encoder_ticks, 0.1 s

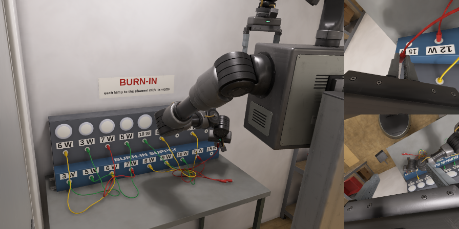R joints 153 -2 -98 103 -56 58 -150, 313 48 634, 0 0 -100, 0 100 0, 110. L joints 48 22 -78 93 -30 -55 91, 580 48 129, 60 -25 -76, 37 93 -1, 12. Torso joints 926. Base. Camera -603 600 712, 92 -23 -32, -23 -97 5
3793,2023,938,3222,1410,2708,340,110,2597,2298,1158,3107,1710,1420,3083,12,926,0,0,2048

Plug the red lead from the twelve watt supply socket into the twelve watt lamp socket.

3793,2023,938,3223,1410,2708,341,110,2580,2163,1360,2963,1455,1275,3261,0,926,0,0,2048
